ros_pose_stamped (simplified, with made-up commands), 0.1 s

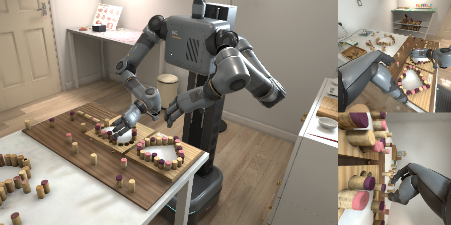R 572 20 87, 62 -50 -60, 73 66 20, 16, tips 16 24 124, 25 68 125, 6 45 69, -13 42 61. L 512 329 282, -36 -36 -86, -82 57 10, 96, tips 17 13 122, 29 -106 123, 6 -107 125, -18 -107 121. Base. Camera 1107 771 675, -67 -58 -47, -68 74 6
right_pose: {position: {x: 0.5723, y: 0.0202, z: 0.0872}, orientation: {x: 0.403, y: 0.799, z: -0.095, w: 0.436}}
right_gripper: {position: 0.0160}
right_thumb: {thumb_x: 0.0164, thumb_y: 0.0236, thumb_z: 0.1235}
right_index: {index_x: 0.0254, index_y: 0.0676, index_z: 0.1253}
right_middle: {middle_x: 0.0056, middle_y: 0.0446, middle_z: 0.0689}
right_ring: {ring_x: -0.0134, ring_y: 0.0418, ring_z: 0.0610}
left_pose: {position: {x: 0.5123, y: 0.3286, z: 0.2818}, orientation: {x: 0.459, y: -0.849, z: 0.075, w: 0.251}}
left_gripper: {position: 0.0960}
left_thumb: {thumb_x: 0.0169, thumb_y: 0.0127, thumb_z: 0.1219}
left_index: {index_x: 0.0291, index_y: -0.1060, index_z: 0.1235}
left_middle: {middle_x: 0.0056, middle_y: -0.1069, middle_z: 0.1246}
left_ring: {ring_x: -0.0180, ring_y: -0.1070, ring_z: 0.1210}
base: {forward: 0.0000, left: 0.0000, turn_left: 0.000}

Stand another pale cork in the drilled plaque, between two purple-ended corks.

right_pose: {position: {x: 0.6044, y: 0.0018, z: 0.1054}, orientation: {x: 0.449, y: 0.810, z: -0.086, w: 0.369}}
right_gripper: {position: 0.0213}
right_thumb: {thumb_x: 0.0167, thumb_y: 0.0202, thumb_z: 0.1235}
right_index: {index_x: 0.0261, index_y: 0.0719, index_z: 0.1252}
right_middle: {middle_x: 0.0056, middle_y: 0.0436, middle_z: 0.0739}
right_ring: {ring_x: -0.0134, ring_y: 0.0408, ring_z: 0.0660}
left_pose: {position: {x: 0.5125, y: 0.3284, z: 0.2815}, orientation: {x: 0.459, y: -0.849, z: 0.075, w: 0.251}}
